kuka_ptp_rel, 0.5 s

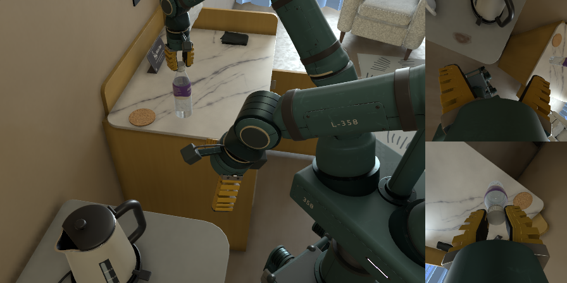R joints 39 16 -36 93 4 55 20, 229 -675 250, 0 0 -100, 100 -7 0, 27. L joints -35 30 11 105 -17 38 30, 441 -169 331, 17 -37 -92, -45 -85 26, 87. Torso joints 111. Camera 690 186 849, -40 -59 -70, -83 56 0

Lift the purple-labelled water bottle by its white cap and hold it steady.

R: PTP_REL {A1 -8.46, A2 -1.65, A3 -2.96, A4 4.12, A5 -2.64, A6 -1.74, A7 24.78}
R: GRIP(6.7)
L: PTP_REL {A1 5.00, A2 8.61, A3 7.58, A4 3.17, A5 -2.46, A6 -20.87, A7 -12.56}
